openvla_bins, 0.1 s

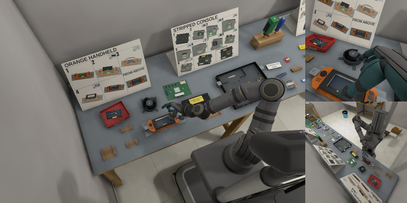R 72 66 1260, -55 57 61, -38 -82 42, 52, tips 13 -5 104, 12 83 105, 5 37 63. Base. Camera 1244, -1 -46 -89

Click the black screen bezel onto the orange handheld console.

135 119 121 128 128 128 164 128 128 128 128 128 128 128 128 128 128 128 128
